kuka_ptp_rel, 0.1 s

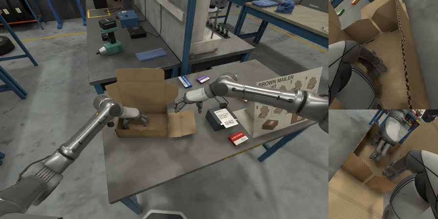R joints 60 51 -71 103 94 -41 -37, 619 -91 127, 10 10 -99, 3 99 11, 104, tips 9 -10 133, 26 112 135, 7 113 135, -11 44 71. L joints 20 31 -25 102 58 -72 -33, 584 188 18, 1 -1 -100, -40 92 -1, 75, tips 11 -5 134, 26 -96 135, 7 -97 135, -11 -44 71. Torso joints 802. Base. Head 3 49. Camera 130 4 697, 65 4 -76, 6 -100 0

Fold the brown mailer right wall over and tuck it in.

R: PTP_REL {A1 -0.11, A2 -0.02, A3 1.17, A4 -1.38, A5 2.97, A6 -2.39, A7 -3.16}
L: GRIP(59.4)
L: SET_thumb({thumb_x 0.1, thumb_y -1.5, thumb_z -0.1})
